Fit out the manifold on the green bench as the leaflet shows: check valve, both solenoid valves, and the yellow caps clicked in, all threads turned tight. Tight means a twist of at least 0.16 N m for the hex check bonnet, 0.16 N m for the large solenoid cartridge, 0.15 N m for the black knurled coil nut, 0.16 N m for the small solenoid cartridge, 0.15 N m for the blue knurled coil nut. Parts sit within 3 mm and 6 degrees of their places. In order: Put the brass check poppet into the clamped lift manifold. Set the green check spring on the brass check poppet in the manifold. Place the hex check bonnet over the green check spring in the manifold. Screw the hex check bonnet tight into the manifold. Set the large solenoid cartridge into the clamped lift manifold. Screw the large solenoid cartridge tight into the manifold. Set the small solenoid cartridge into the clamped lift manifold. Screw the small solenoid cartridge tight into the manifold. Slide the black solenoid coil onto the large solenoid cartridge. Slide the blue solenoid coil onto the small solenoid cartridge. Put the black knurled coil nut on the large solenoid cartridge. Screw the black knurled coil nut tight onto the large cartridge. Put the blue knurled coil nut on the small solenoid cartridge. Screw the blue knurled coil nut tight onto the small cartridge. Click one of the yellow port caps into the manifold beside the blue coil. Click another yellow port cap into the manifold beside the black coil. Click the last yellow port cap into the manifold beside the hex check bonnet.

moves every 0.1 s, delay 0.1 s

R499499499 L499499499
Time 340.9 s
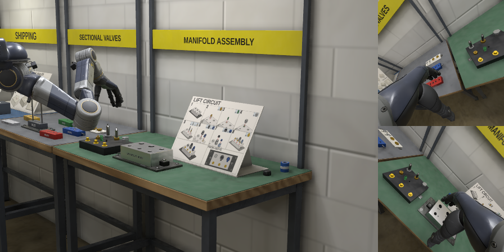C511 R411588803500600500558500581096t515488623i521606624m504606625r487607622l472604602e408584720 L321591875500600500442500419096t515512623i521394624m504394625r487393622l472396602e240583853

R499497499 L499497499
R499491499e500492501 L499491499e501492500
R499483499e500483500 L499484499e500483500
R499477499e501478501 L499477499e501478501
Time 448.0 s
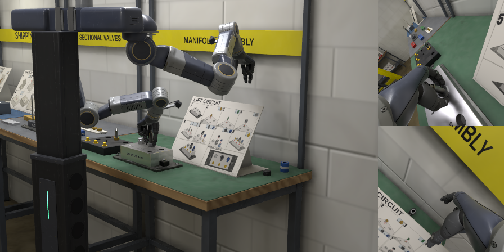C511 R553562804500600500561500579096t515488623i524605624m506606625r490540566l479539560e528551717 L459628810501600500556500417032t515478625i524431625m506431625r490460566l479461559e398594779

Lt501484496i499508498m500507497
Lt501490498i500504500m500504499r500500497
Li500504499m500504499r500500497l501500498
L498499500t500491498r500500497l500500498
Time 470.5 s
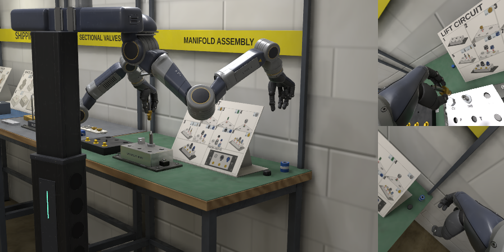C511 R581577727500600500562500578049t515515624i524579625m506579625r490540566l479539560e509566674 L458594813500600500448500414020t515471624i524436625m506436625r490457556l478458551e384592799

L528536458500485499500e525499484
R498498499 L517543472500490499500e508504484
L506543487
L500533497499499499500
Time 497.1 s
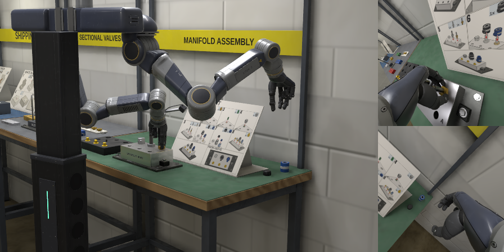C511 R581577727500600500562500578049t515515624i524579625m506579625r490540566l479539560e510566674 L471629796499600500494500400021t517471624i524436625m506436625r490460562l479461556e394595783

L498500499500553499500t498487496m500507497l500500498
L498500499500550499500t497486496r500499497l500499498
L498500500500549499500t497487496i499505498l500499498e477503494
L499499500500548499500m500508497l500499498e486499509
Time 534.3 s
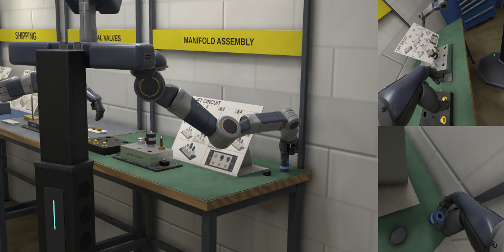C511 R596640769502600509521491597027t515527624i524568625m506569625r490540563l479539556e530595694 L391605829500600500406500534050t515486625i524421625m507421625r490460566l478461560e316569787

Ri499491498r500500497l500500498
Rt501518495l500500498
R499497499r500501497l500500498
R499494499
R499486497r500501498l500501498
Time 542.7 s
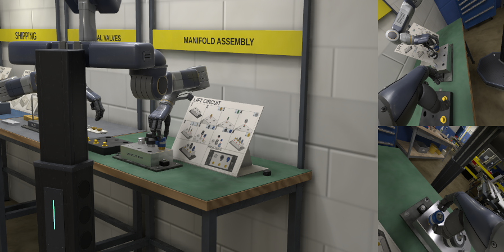C511 R471620796498600492452492413042t515518624i524575625m506575625r490541561l478541555e507555756 L391605830500600500406500534050t515486625i524421625m507421625r490460566l478461560e316569787

R501497499r500500502
R501493498r500500502
R501486498r500500502l500500502
R502480496501502500500
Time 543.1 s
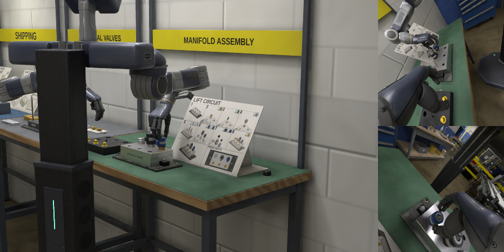C511 R471618796498600492452492413042t515518624i524575625m507575625r490541565l479539558e507554756 L391605830500600500406500534050t515486625i524421625m507421625r490460566l478461560e316569787

R508479489501508499500r500499501e517487488
R518484479500516499500e531486475
R530491466500526498500e547488455
R539496455500535498500e556491434
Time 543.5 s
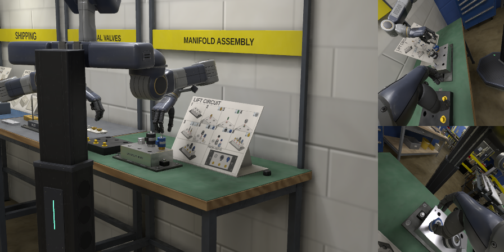C511 R476611790498600493438493422042t515518624i524575625m507575625r490540566l478539559e515549750 L391605830500600500406500534050t515486625i524421625m507421625r490460566l478461560e316569787

R544498448500540498500e553491418
R545499446500541498500e541488410
R544499447501541498500e527489406
R543499448501542498500e513490403
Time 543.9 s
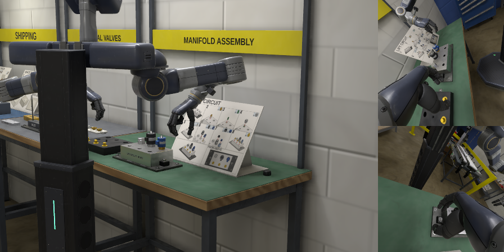C511 R496610768498600495404497471042t515518624i524575625m507575625r490540566l478539559e537544716 L391605829500600500406500534050t515486625i524421625m507421625r490460566l478461560e316569787

R544500448500542498500e498488407
R545500448500541498500e485488411
R547501450500541498500e476492419
R550503453501542498500e469494428
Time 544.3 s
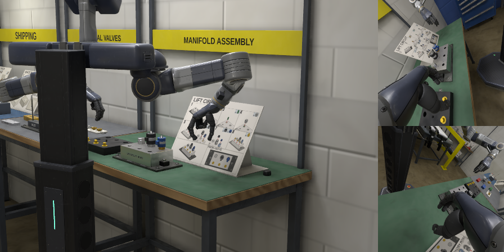C511 R515610746499600497406500533042t515518624i524575625m507575625r490540566l478539559e538538674 L391605829500600500406500534050t515486625i524421625m507421625r490460566l478461560e316569787

R559509461501541498500e472499447
R567514470501541499500e480504467
R570519482500541499500e490510482
R568522493500541498500e499512495
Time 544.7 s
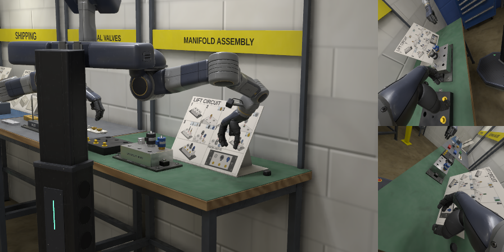C511 R542615731499600499444500583042t515518624i524575625m507575625r490540566l478539559e526538650 L391605829500600500406500534050t515486625i524421625m507421625r490460566l478461560e317569787

R558523507501536498500e508510508
R548523519501530498500
R540522529501520499500
R534522534500511499500e523518536
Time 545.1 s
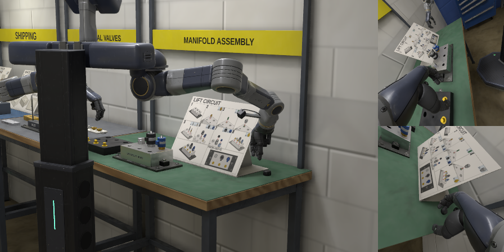C511 R567625736499600500491500600042t515518624i524575625m507575625r490540566l478539559e529543652 L391605829500600500406500534050t515486625i524421625m507421625r490460566l478461560e317569787

R527523535e521519539
R519522534e517521537
R508519526e511518527
R500516517e506511518
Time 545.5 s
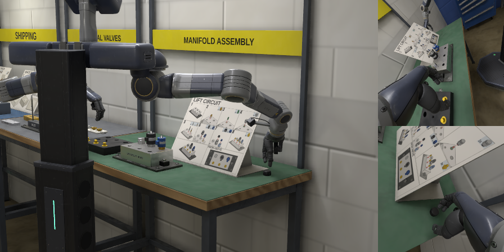C511 R578635750499600499498501600042t515518624i524575625m507575625r490540566l478539559e537552667 L391605830500600500406500534050t515486625i524421625m507421625r490460566l478461560e317569787

R496510509
R496505504501500499500
hold
hold
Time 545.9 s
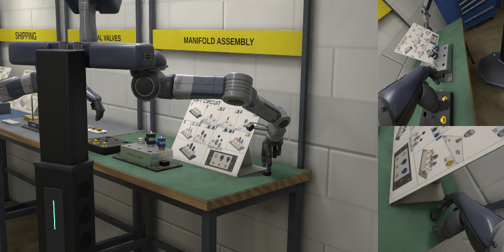C511 R577639753500600500498500600042t515518624i524575625m507575625r490540566l478539559e539555671 L391605829500600500406500534050t515486625i524421625m507421625r490460566l478461560e316569787

hold
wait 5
R499499500
R498499501
R498499501
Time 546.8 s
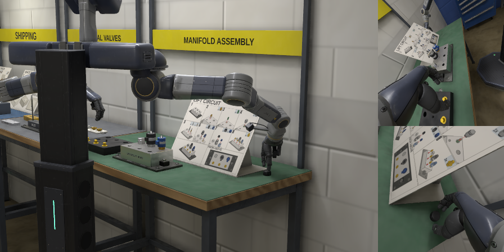C511 R577639754500600500498500600042t515518624i524575625m507575625r490540566l478539559e539555671 L391605829500600500406500534050t515486625i524421625m507421625r490460566l478461560e316569787

hold
hold
R499501501
R499503503
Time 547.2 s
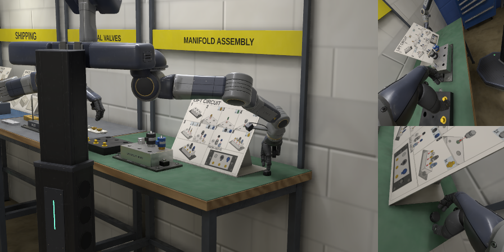C511 R577639754500600500497500600042t515518624i524575625m507575625r490540566l478539559e539555672 L391605829500600500406500534050t515486625i524421625m507421625r490460566l478461560e316569787

R499509504
R499513503t500504500i500497500m500496500
R499512501t500512500i500489500m500488500
R500508500
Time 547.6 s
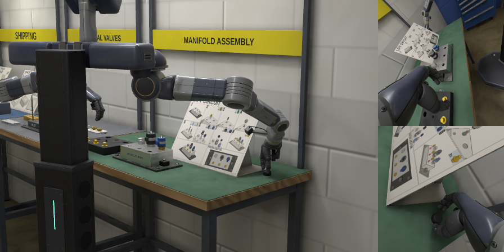C511 R577644756500600500497500600038t515520624i524574625m507573625r490540566l478539559e539558673 L391605830500600500406500534050t515486625i524421625m507421625r490460566l478461560e316569787

Rt500501500i499500500m500499500
Rt500506498i499501499m500500498r500500499l501500499
R499501499t501514496i499497499m499496497r500500497l501501497
Rt501518495i499492498m499492497
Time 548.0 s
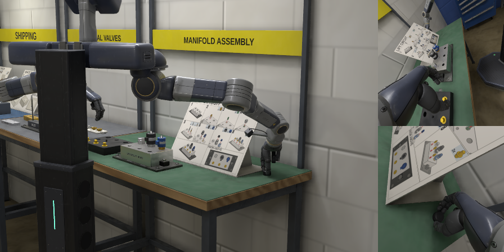C511 R577645756500600500498500600026t515527624i523569625m507568625r490540565l479539559e539560674 L391605829500600500406500534050t515486625i524421625m507421625r490460566l478461560e316569787

Rt501515496r500500497
Rt501516495i499492498m500490497r500500497l501500498
Rt500509498i500496500m500493499l501500498
R499497499r500500497l500500498
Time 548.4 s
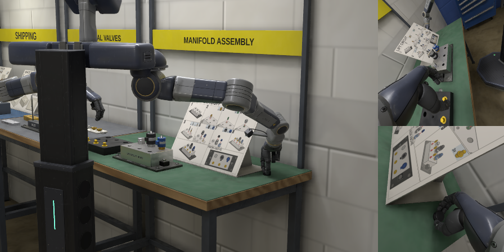C511 R577645756500600500497500600023t516529623i523567624m506567624r490540562l479540556e539560674 L391605829500600500406500534050t515486625i524421625m507421625r490460566l478461560e316569787

R499493498i499496499m500493498r500500497l500500498
R499485496t500512497i499494498m500492497l500500498
R496476491e499481491
R490469480m500492498r500501498l500501498e494473480
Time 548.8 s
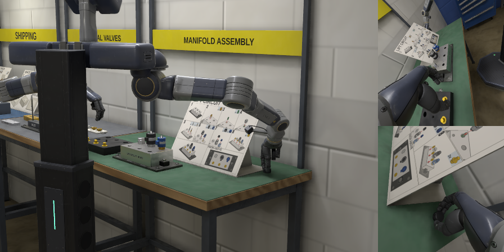C511 R576641755500600500497500600023t515528624i523566625m506567625r490540559l479540553e539558673 L391605830500600500406500534050t515486625i524421625m507421625r490460566l478461560e316569787

R483465469e487469468
R476462463500499501500t501514496i499495499e480468461
R469463461500498501500t501516496i499494499m500491497r500501499l500501499e475471460
R463463465500494501500t501518495i499493498m500490496e472472463
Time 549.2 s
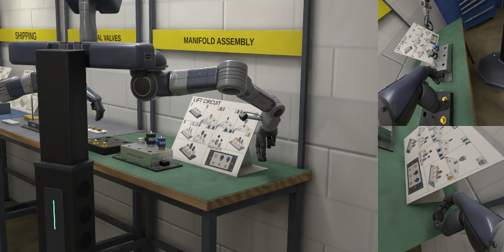C511 R568625741500600500497500600023t515528624i523566625m506567625r490541557l478541551e534545659 L391605829500600500406500534050t515486625i524421625m507421625r490460566l478461560e316569787

R457464473500487501500t501519495i499492498r500502499e474476471
R445465486500478501500e479490477
R434467499500471501500e487503484
R427474509499467500500e497507494
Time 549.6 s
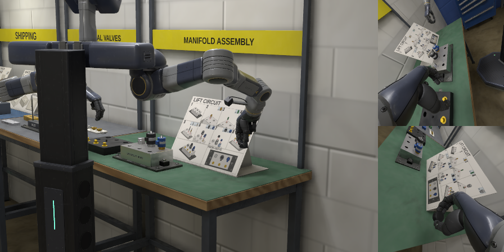C511 R547610732500600500473500596022t515529624i524565625m506567625r490542556l478542551e522535645 L391605829500600500406500534050t515486625i524421625m507421625r490460566l478461560e317569787

R425482516499466500500e509503509
R430490524500465501500e522502526
R438496532500465501500e533504544
R447499541500465501500e539507562
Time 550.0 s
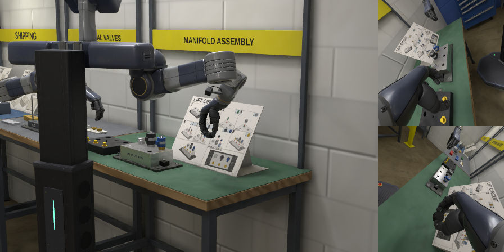C511 R516603740501600500429501571022t515529624i524565625m506567625r490543556l478542551e524536648 L391605829500600500406500534050t515486625i524421625m507421625r490460566l478461560e317569787

R453499546500465501500e537508576
R456499548500466501500e529510584
R456499548501466501500e517510590
R456499548501466501500e505510592
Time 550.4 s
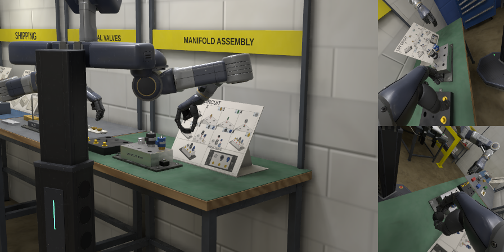C511 R496603761500600499403500526022t515529624i524565625m506567625r490543556l478542551e539539679 L391605830500600500406500534050t515486625i524421625m507421625r490460566l478461560e317569787

R457499548501467500500e492512593
R458499550501467500500e478512594
R460500551500466500500e465510590
R462501551500467500500e452508585
